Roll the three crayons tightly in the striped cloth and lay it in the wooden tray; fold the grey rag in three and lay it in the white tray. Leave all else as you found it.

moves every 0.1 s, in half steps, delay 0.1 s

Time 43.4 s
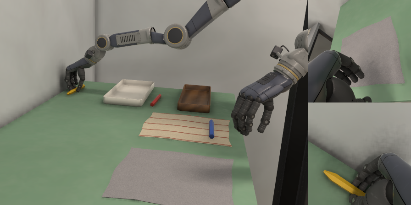C516 R422597629493600502402493521013t515530625i521559626m504558626r487556622l472556609e526536604 L562572459497600500598503522035t515479625i521428625m504428625r487427622l472426609e668527455

hold
Ri500492497m500496499l501499500
R503492501
R504484500
R513470499
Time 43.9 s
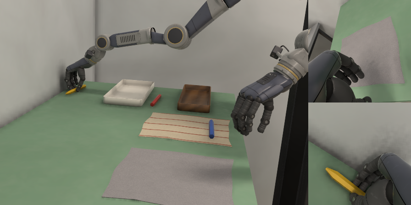C516 R423597629493600502402493520011t516532624i521559625m504558625r487555622l473555609e526536604 L562572459497600500598503522035t515479625i521428625m504428625r487427622l472426609e668527455

R526456496
R538440493
R547432492
R555434482
R564446467499500498500
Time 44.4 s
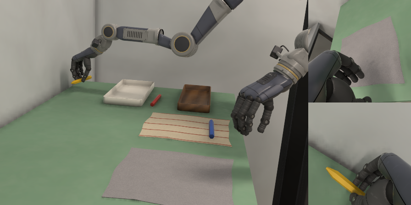C516 R430584628492600502402492521011t516532624i521559625m504558625r487555622l473555609e533543600 L562572459497600500598503522035t515479625i521428625m504428625r487427622l472426609e668527455

R577466446
R591486426
R598498415500498496500t499514496r501497499
R598500412
R598502412499498498500
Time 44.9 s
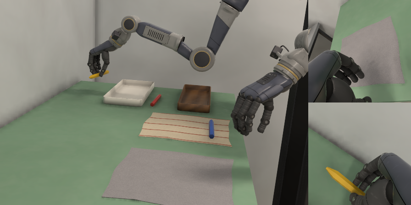C516 R451576612493600502402493520011t516532624i521559625m504558625r487555622l473555609e552555593 L562572459497600500598503522035t515479625i521428625m504428625r487427622l472426609e668527455

R598504412499498498500
R598504412
R598502412498498497500
R598502412
R598504412501498497500
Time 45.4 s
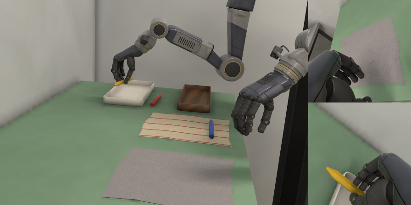C516 R478577588494600501402494519011t516533624i521559625m504558625r488555622l473555609e576561593 L562572459497600500598503522035t515479625i521428625m504428625r487427622l472426609e667527455

R600504411501498497500
R598502412499498498500
R598502412498498497500
R597504410
R597504410499498498500
